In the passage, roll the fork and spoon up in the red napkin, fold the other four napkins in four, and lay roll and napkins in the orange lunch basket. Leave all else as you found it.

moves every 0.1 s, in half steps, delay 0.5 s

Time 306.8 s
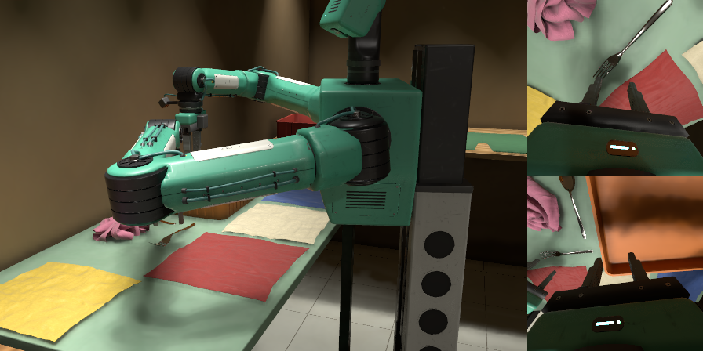C515 R449584606500600500529500596048e497539684 L442611543500600500599500516049e451561450

R497502505500504500500 L506508529500526500500
R498502504499504502497 L505506527502522501497
R498500504 L505506522502520501500e496494522
R498500504502502501500 L504506520500520500500e497498521
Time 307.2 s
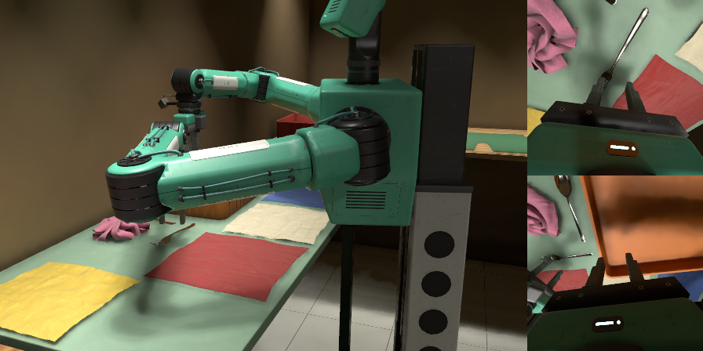C515 R448585608500600500532500595039e498540685 L443613549500600500600500496040e449563457

R500500504 L503504517499518502500e497498521
R499500502500502500500 L504504515500514500500e497504519
R499498502 L504500511500510500500
R500498500500500500497 L503500504502504501497
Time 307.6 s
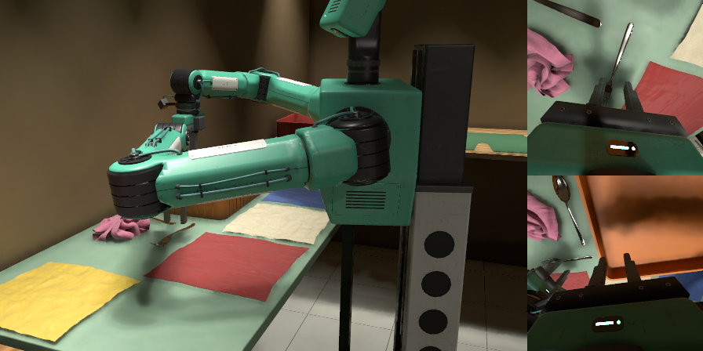C515 R447586610500600499535501594032e499540685 L444616557500600500597500474034e448564464

R503498499500500500497
hold
hold
hold
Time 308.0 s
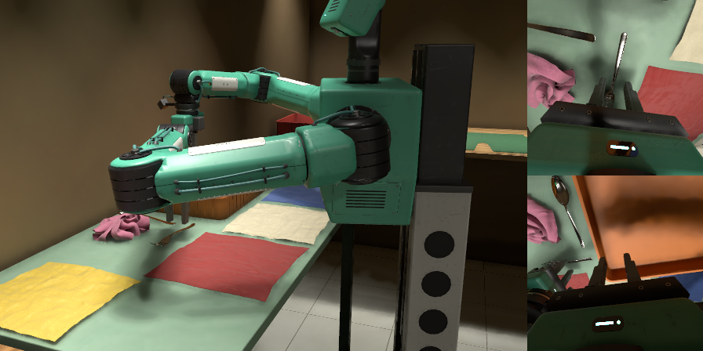C515 R446586611500600500536500593032e499540686 L444617561500600500593499463034e447563468

hold
hold
R503496495 L502496496
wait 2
L504498497
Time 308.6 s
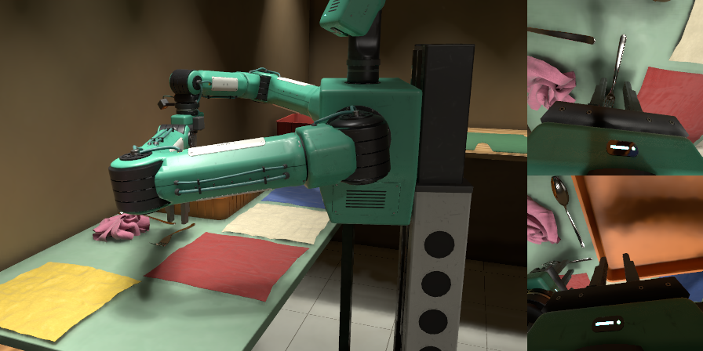C515 R446586611500600500536500593029e499541686 L444617561500600500592500462031e447563469

hold
hold
L501500498
L501504498
L501508498
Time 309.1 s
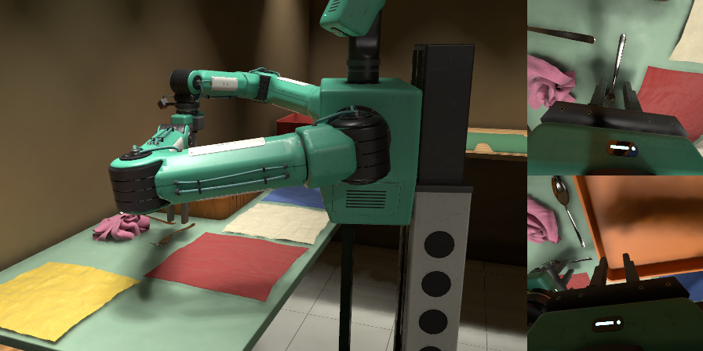C515 R446586610500600500536500593029e499540686 L444617561500600500592500462031e447563468

L501510498
L501510498
L501510498
L502508496
L502510496
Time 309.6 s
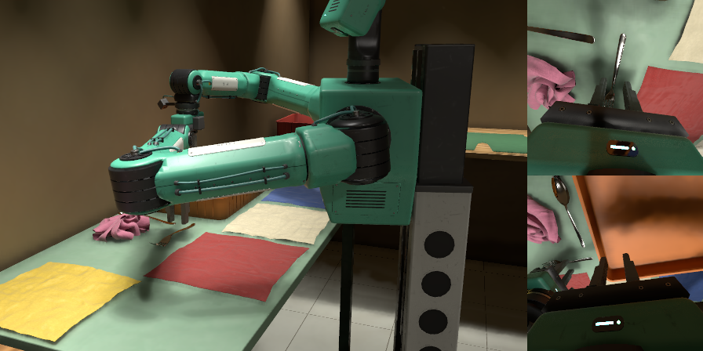C515 R446586610500600500536500593029e499540686 L444617561500600500593500462031e447563468

L502510496
L501510498
L501510498
L503510499
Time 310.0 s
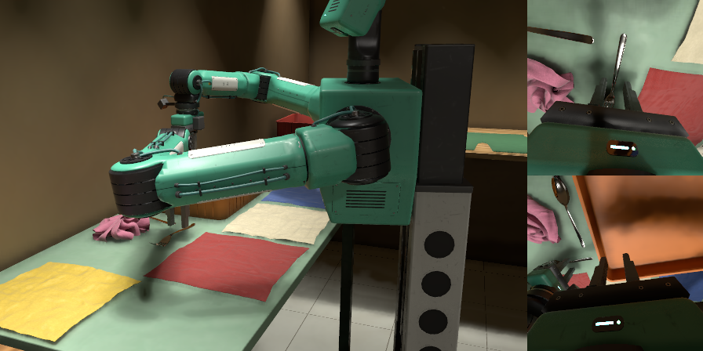C515 R446586610500600500536500593029e499540686 L444620561500600500593500462031e447565468

L501510498
L501508498
L501508498
L501508498
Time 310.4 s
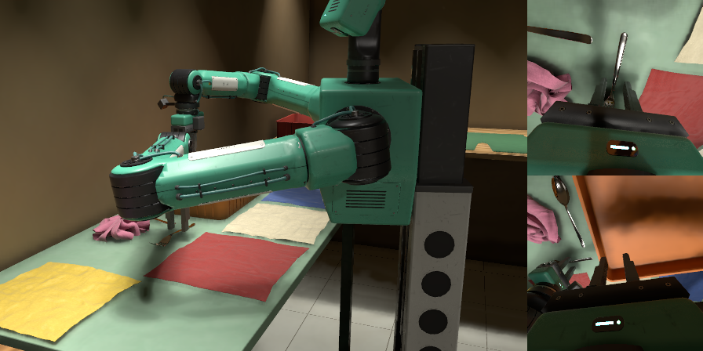C515 R446586610500600500536500593029e499540686 L444622561500600500593500462031e447566468

L502506496498500499500
L501498498500500500500
hold
hold
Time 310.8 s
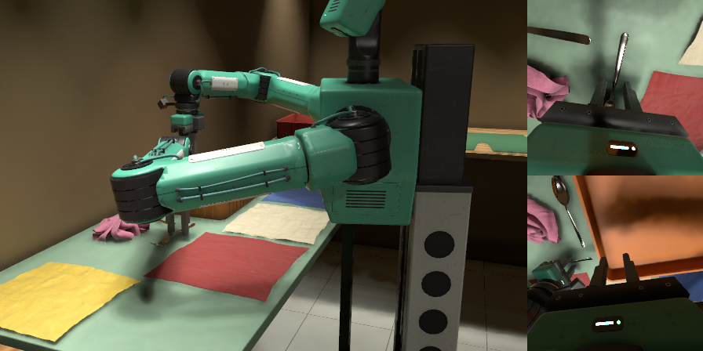C515 R446586610500600500536500593029e499540686 L444625561500600500592500462031e447568468

hold
hold
hold
L502498496500500500496
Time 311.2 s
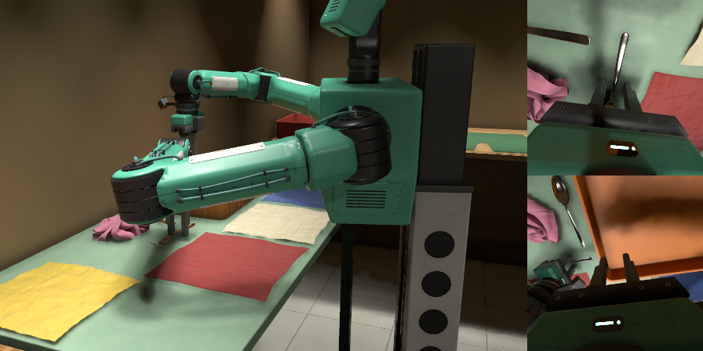C515 R446586610500600500536500593029e499540686 L444625561500600500593500462031e448568468

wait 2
L503498499
hold
L503498499500500500497
L501498498500500500496
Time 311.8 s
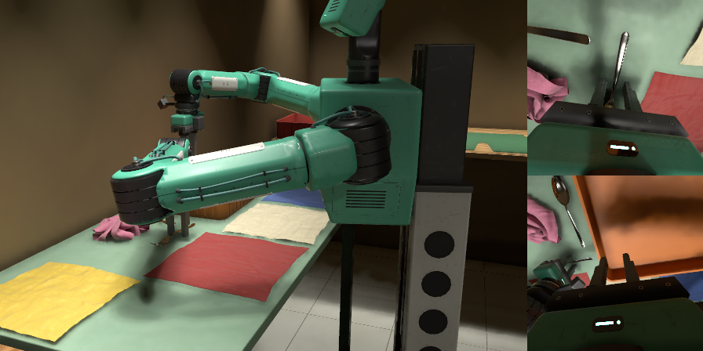C515 R446586610500600500536500593029e499540686 L444625560500600500593500462031e448568468

L501498498500500500496
L501498498500500500496
L501498498500500500496
L501498498500500500496
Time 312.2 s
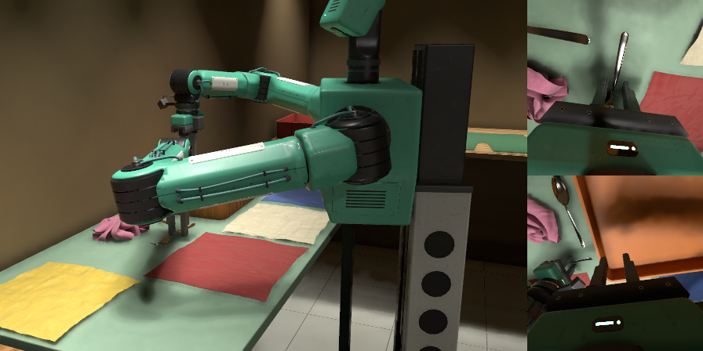C515 R446586610500600500536500593029e499540686 L444625560500600500593500462027e448568468

hold
L503498499500500500496
hold
L501498498500500500497
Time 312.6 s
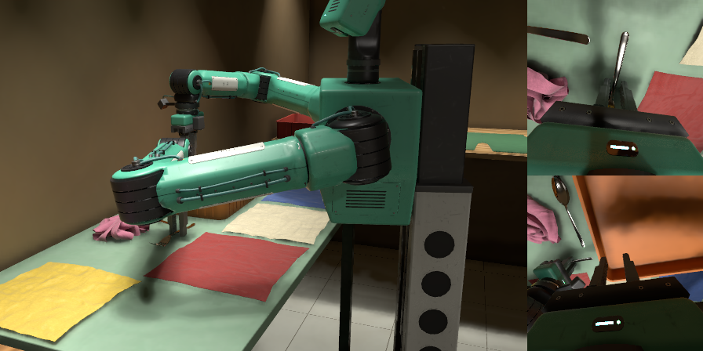C515 R446586610500600500536500593029e499540686 L444625560500600500593500462016e448568468

L501498498
L503498499500500500497
L503498499
hold
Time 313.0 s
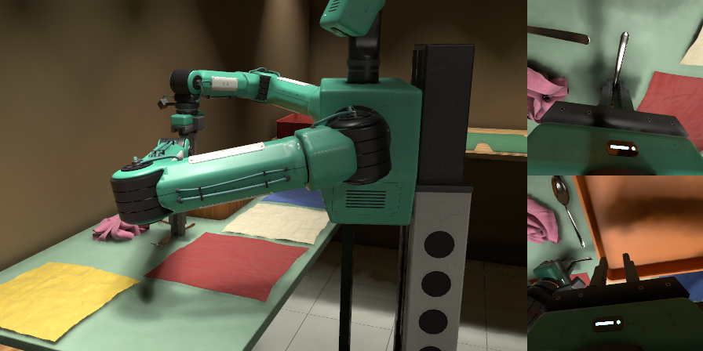C515 R446586610500600500536500593029e499540686 L444625560501600500593499462011e448568468

hold
hold
hold
hold
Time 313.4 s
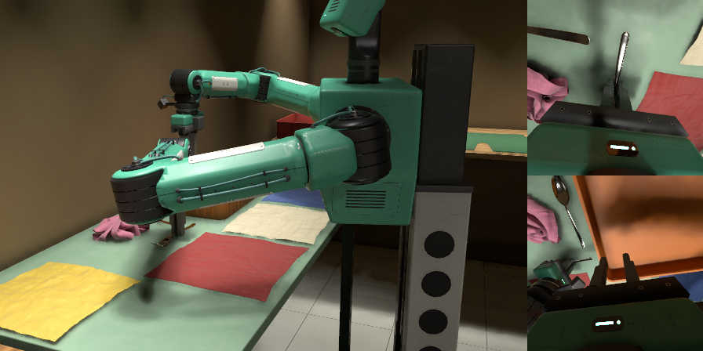C515 R446586610500600500536500593029e499540686 L444625561501600500593499462007e447568468

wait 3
R490504488 L506468496
R478508478 L512440493
R466512470 L520448481
R458516464 L531474469
R450520457 L540488451
R445524453 L549490437
R446528451 L556492427
R447530454 L559494422500500500500
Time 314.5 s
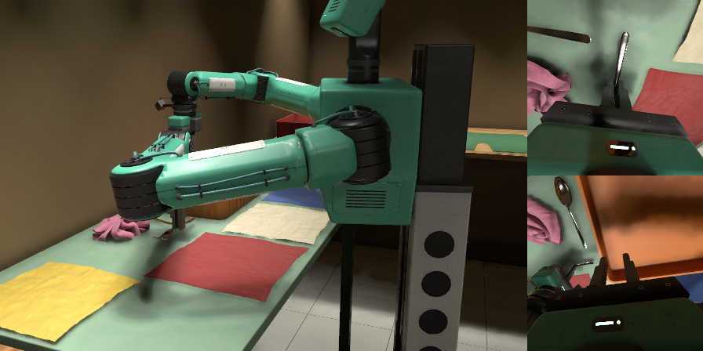C515 R444587608500600500536500593029e497541684 L445619560500600500593499462007e447565468

R452534461 L557496425e524496429
R458540468 L553500433e525498436
R469550478 L545510444e524506447
R478564487 L540522455e521512457
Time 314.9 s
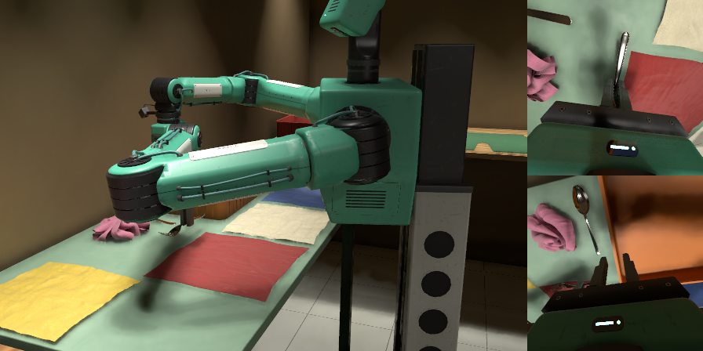C515 R433592600500600500536500593029e487543675 L453615550500600500593500462007e449564458

R484570492 L534532463500502500500
R489566495 L527536473
R497540496 L517524484
L507506495498500499500
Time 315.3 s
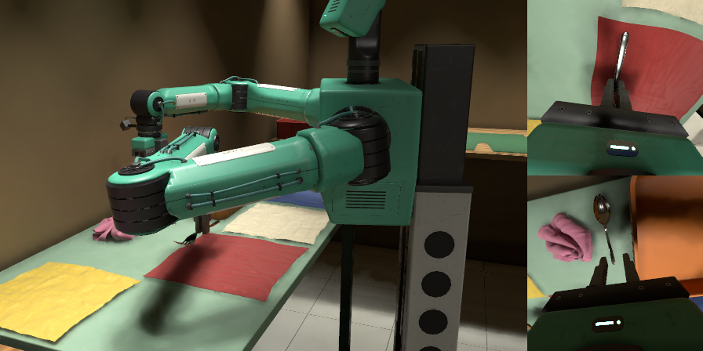C515 R422600592500600500536500593029e478546665 L465615535500600500593500462007e454563443

R502498501
hold
hold
hold
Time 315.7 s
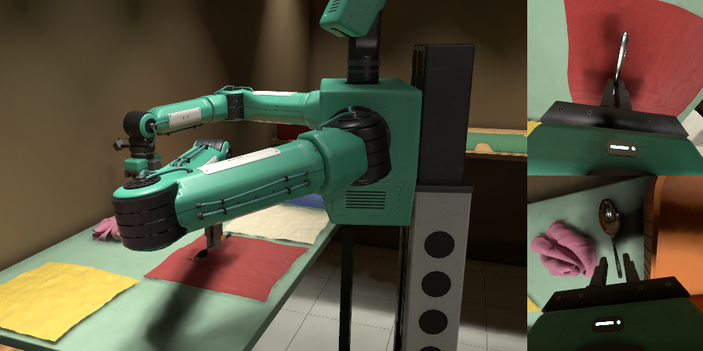C515 R418612590500600500536500593029e476553661 L471620527500600500592500461007e458567435

L502500501
R502498501 L501500503
hold
hold
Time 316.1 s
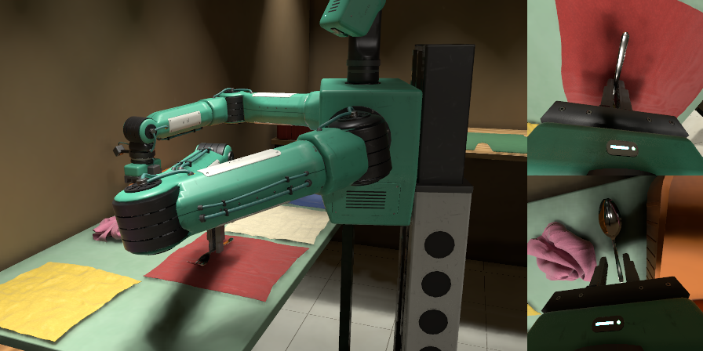C515 R417616590500600500536500593029e476554661 L473622526500600500592500461007e458567435

hold
R502500501
R504504502 L502502501
R503508504500502500500 L502506501
R501510503 L503508499
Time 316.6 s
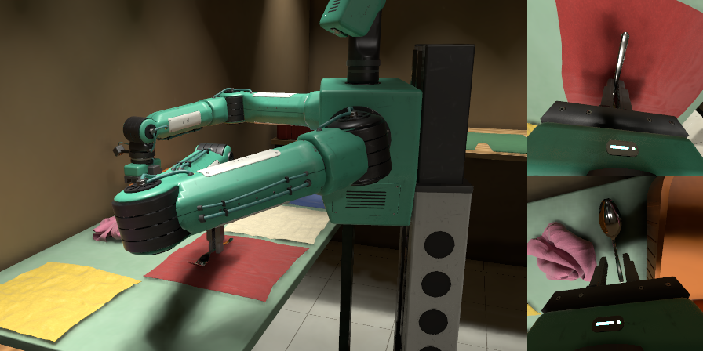C515 R417616589500600500536500593029e476554661 L472622526500600500592500461007e458568435

R502510501 L501506498501498503500
R503508499 L501504498
R502508501 L503502499
R502510501e495496493
R502510501e495498493 L502500501
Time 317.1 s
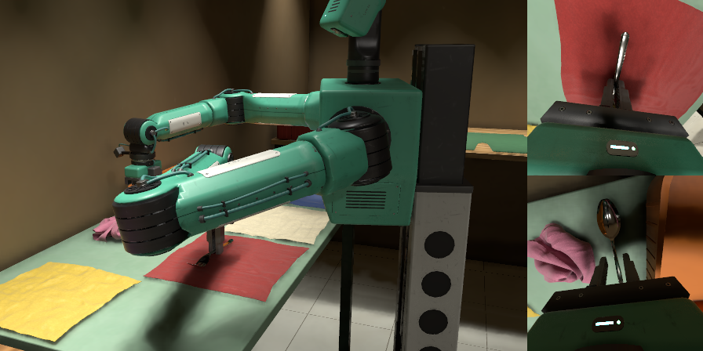C515 R417617590500600500537500593029e476555662 L472623526500600500592500461007e458568435

R502508501e496508494
R502510501e496512494
R502510501 L502498501500500500505
R503512499
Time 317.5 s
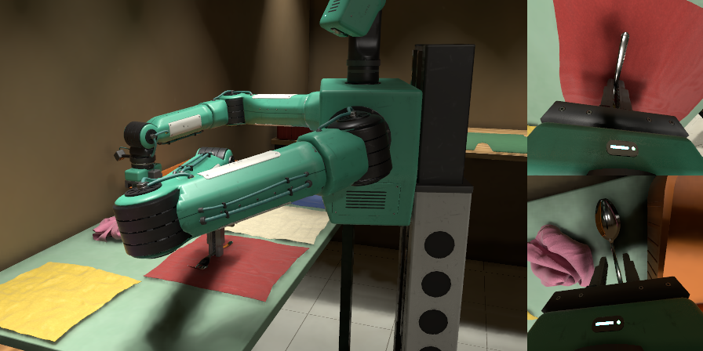C515 R417619590500600500537500593029e476556662 L472624526499600500593501462007e459569435

R501508498 L500498500500500500505
R503510499
R502510501 L503498499500500500503
R502508501
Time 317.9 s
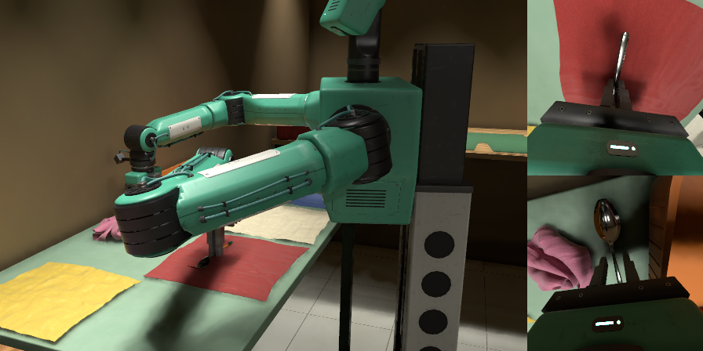C515 R417622590500600500537500593029e476556661 L472624526499600500593501462007e459568435

R502498501
hold
hold
hold
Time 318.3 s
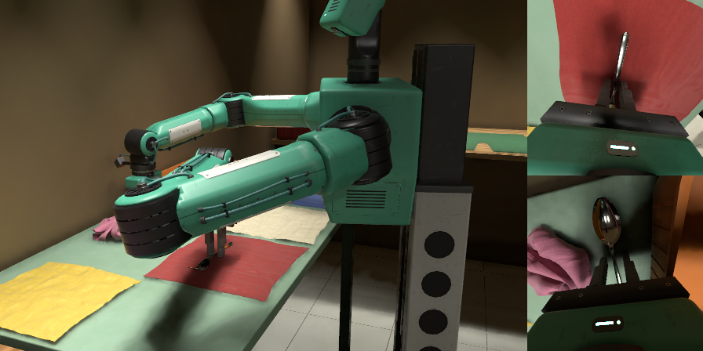C515 R417625590500600500537500593029e476558661 L472624526500600500593500462019e459569435

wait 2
R502498501500500500496
L502492501
L502486501
R503496499500500500496 L502482501
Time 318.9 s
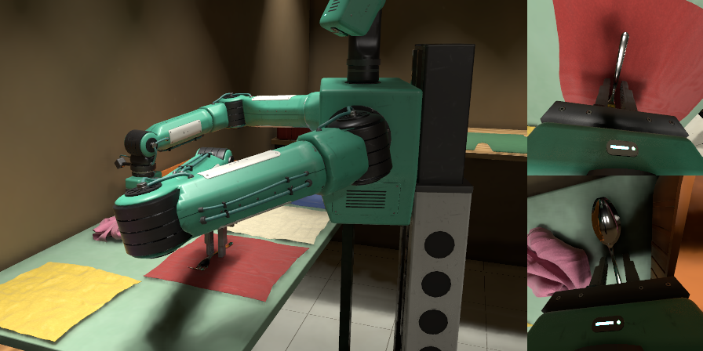C515 R417625590500600500537500593029e476558661 L472624526500600500593500462019e459569435

L503478499
R501496498502500501496 L503478499
L502478501
R502498501500500500496 L502482501
R502498501 L502486501
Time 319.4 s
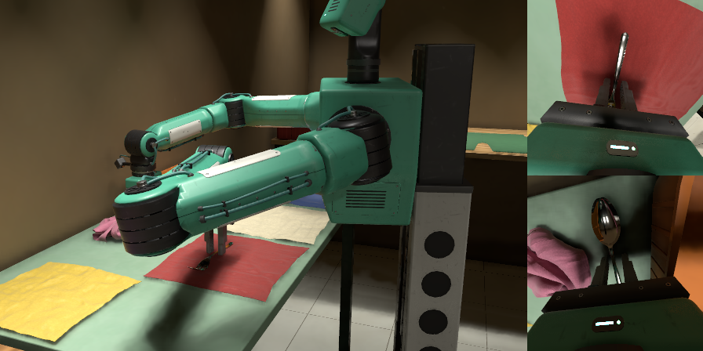C515 R417625590500600500537500593021e476558661 L472623526500600500593500462019e458568435

R502498501500500500497 L503492499
hold
R503498499500500500497
hold
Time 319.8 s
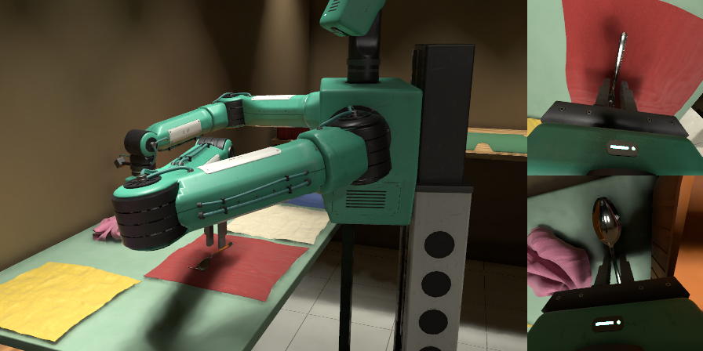C515 R417625590500600501537499593013e475558661 L472618526500600500593500462019e458566435

hold
R505464498500504500500 L479478507
R510432498500508500497 L457460515
R513416497499510502500 L444450519
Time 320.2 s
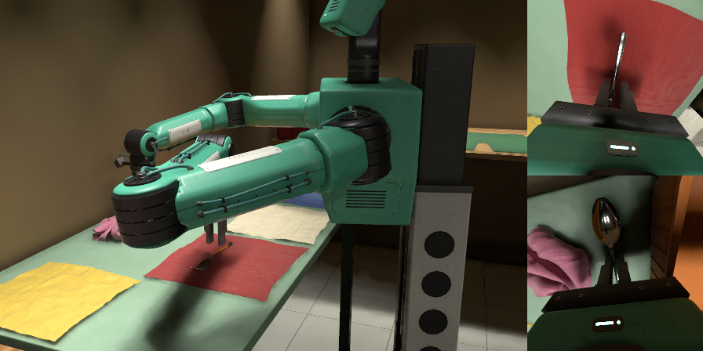C515 R417625590500600501537499593007e476558661 L472617526500600500593500462019e458565435

R515422496500512500500 L441454520
R514442494500514500500 L444464519
R516468495500516500500 L451478514
R515482496500520500500 L455486514500498500500
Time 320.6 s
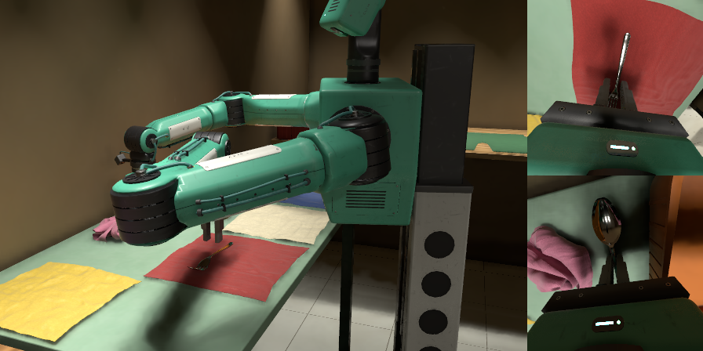C515 R418620590500600500539500592006e476556661 L469614527500600500593501462019e458564435

R518488495500524500500 L457490515500496500500
R521492497500526500500 L458492513500494500500
R523492498500528500500 L459492511501494503500
R523492498500532500500 L459492511501494503500e494492513
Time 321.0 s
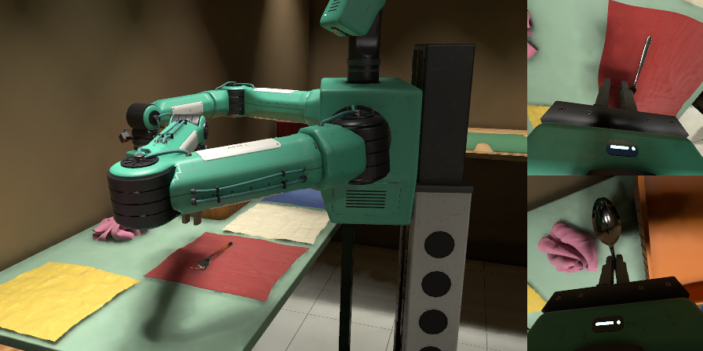C515 R421606589500600500548500588006e476549663 L457606531500600500593500462019e455559439

R524492496500534500500 L459492511500492500500e493492514
R526492497500536500500 L462492510500492500500e493492514
R526492497500538500500e505492507 L463494511500490500500
R525494499500538500500 L463494511499490502500
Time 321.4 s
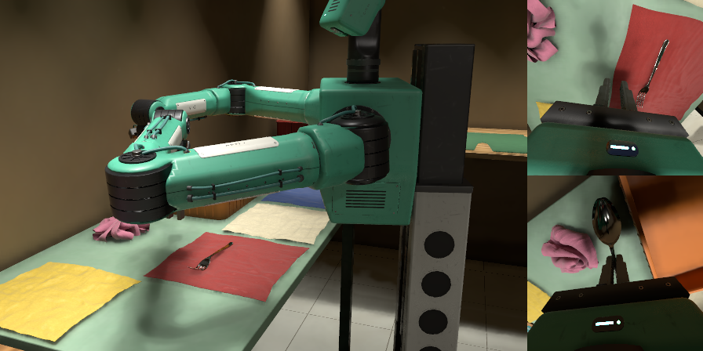C515 R424604588500600500563500578006e477548664 L447604534500600500594500465019e454558442

R525494499500536500500 L464492509501490503500
R525498499498538499500 L467496508502490501500
R523494498500538500500 L467496508500490500500
R525494499500536500500 L470496507500490500500
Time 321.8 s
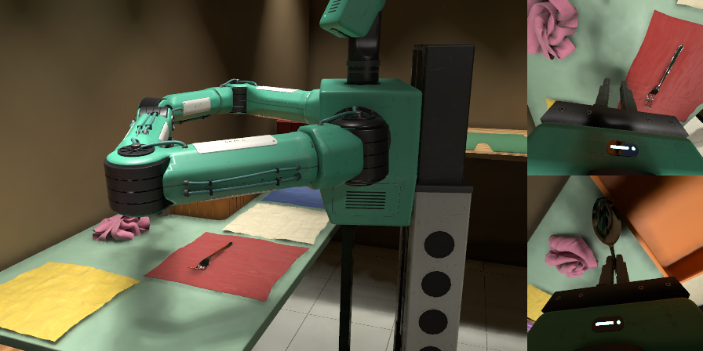C515 R429603588500600500581500559006e479548666 L438603536500600500596500470019e452556445

R524496501500534500500 L472494506500490500500
R522496500500532500500 L474494507499492502500
R521496499500530500500 L477496506499492502500
R518496500500526500500 L478496505502492501500
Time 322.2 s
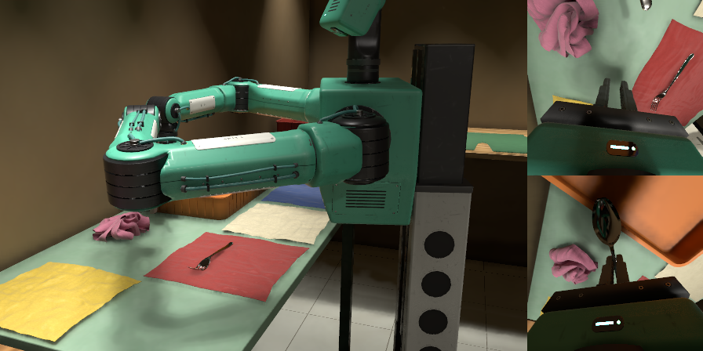C515 R434602588500600500593500537006e480546667 L431602538500600500597500477019e451555448

R516496499500524500500 L480496504502494501500
R513496497500520500500 L485496504500494500500
R512496499500516500500 L487498503
L492498503
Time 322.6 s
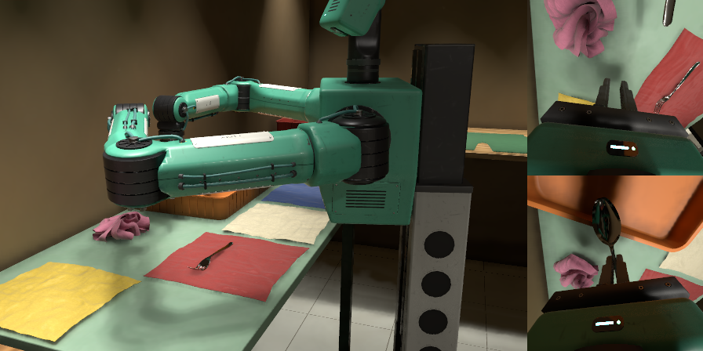C515 R439602587500600500600500509006e481546669 L423601540500600500599500484019e450554452

hold
hold
hold
hold
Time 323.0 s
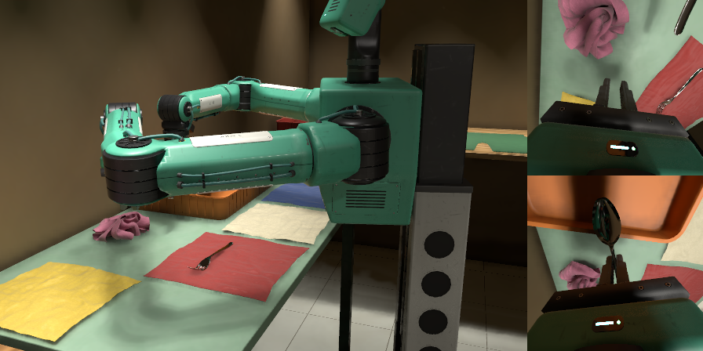C515 R442601587500600500600500492006e482546670 L419601541500600500599500490019e449554454

hold
L504498497
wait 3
R503498499 L502498501 B498503498
B493511491
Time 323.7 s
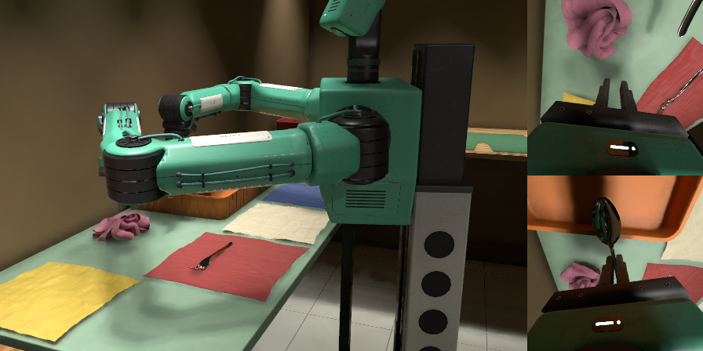C515 R442601587500600500600500490006e483546670 L418601542500600500599500490019e449554455

B486522482
B478533473
B473542467
B469548461
B467552458
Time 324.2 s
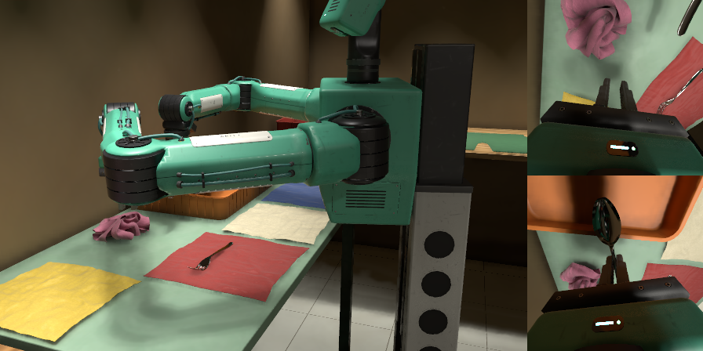C515 R442601587500600500599500490006e483546670 L419601542500600500599500489019e449554454

B467553457
B469550460
B472545464
B476537470
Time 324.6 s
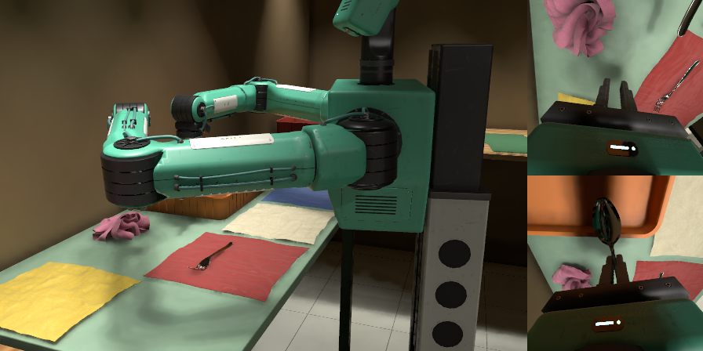C515 R453601583500600500598500483006e499546662 L426601539500600500598500482019e450554449

B482527477
B489516487
B496507496
B498511500
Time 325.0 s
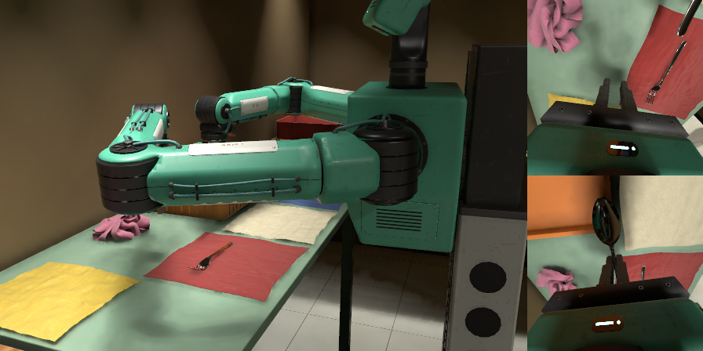C515 R470601573500600500596500470006e526546646 L438601533500600500595500470019e450554441

B497525500
B495540499
B493551500
B491557500
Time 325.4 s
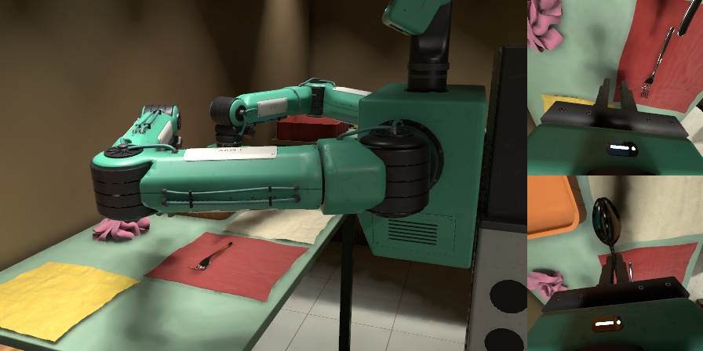C515 R478601566500600501593500464006e540546636 L443601528500600500593500463019e450554437

B491557499
R503500504500502500500 B492551499
B494542500
B496530501
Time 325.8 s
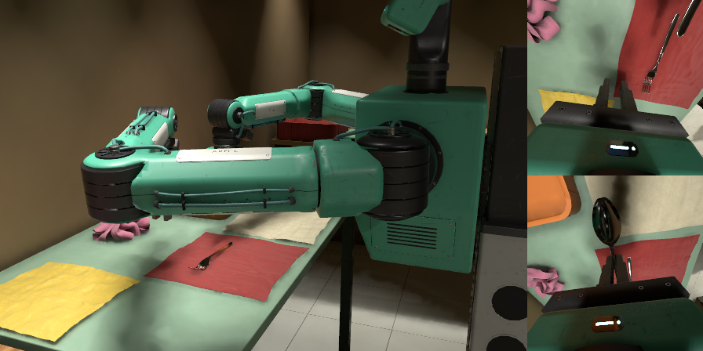C515 R477601558500600500593500463006e538546626 L441601520500600499593500463019e447554427

L503498504 B498515500
hold
hold
hold
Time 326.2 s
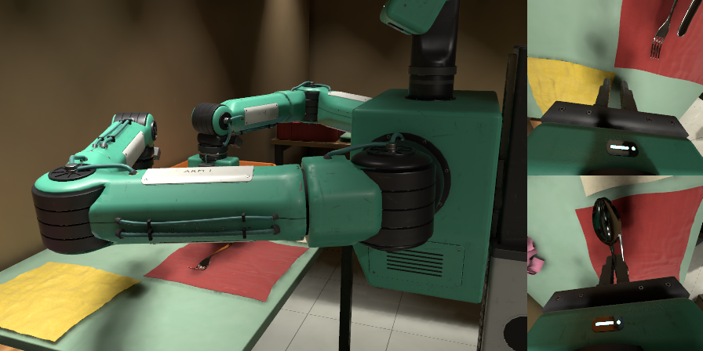C515 R471601533500600501593500463006e532546603 L436601495500600500593500463019e442554404

hold
hold
hold
hold
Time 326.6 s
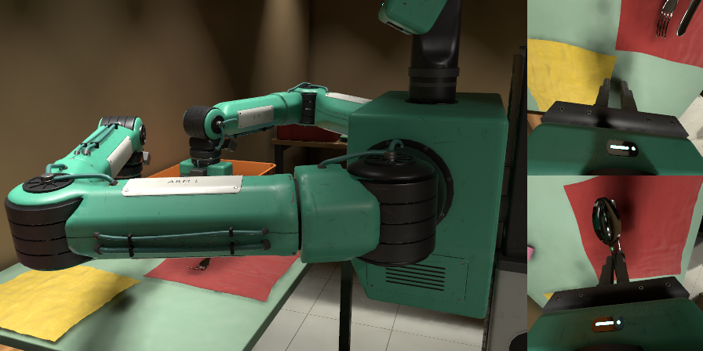C515 R469601525500600501593500463006e531546595 L433601487500600501593500463019e440554396

R501520498
R501544498
R499560497500498500500
R499562497
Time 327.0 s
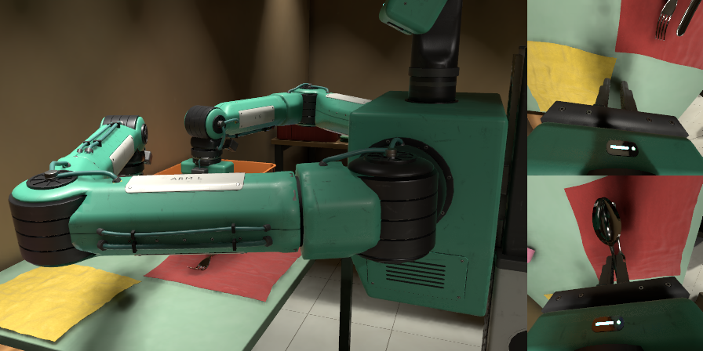C515 R469601526500600500593500463006e530546595 L434601488500600500593500463019e440554396

R499556497
R499544497
R501524498
hold
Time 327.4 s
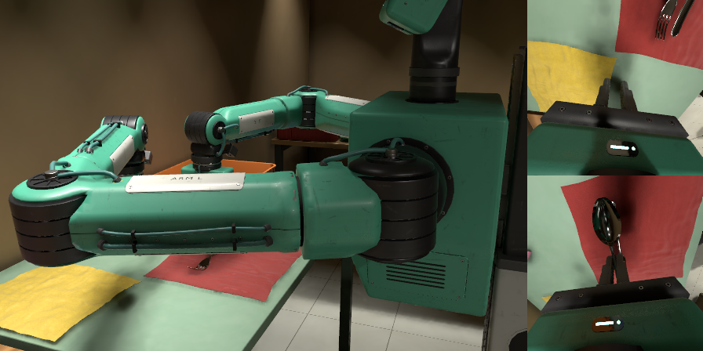C515 R469604526500600500593500463006e530548595 L434601488500600500593500463019e440554396

hold
hold
R501498498
R501502498
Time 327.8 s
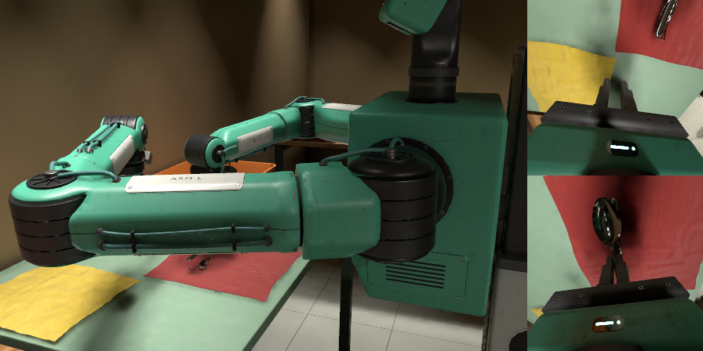C515 R468618526500600500593500464006e529555594 L434601488500600500593500463019e440554396

R501506498
R503508499
R503508499
R502506501
R500504500
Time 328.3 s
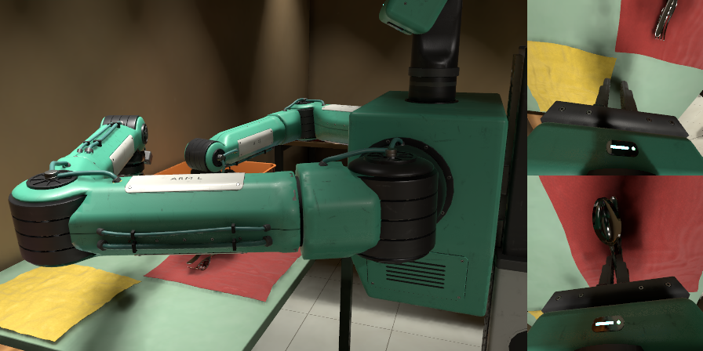C515 R468619525500600500593500464006e529555594 L434601488500600500593500463019e440554396

hold
hold
hold
hold
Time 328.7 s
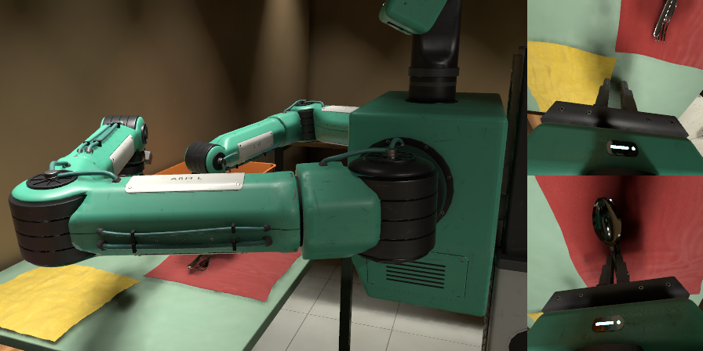C515 R468621525500600500593500464006e529556594 L434601488500600500593500463019e440554396

hold
R503498499500500500506
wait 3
R501498498500500500505
hold
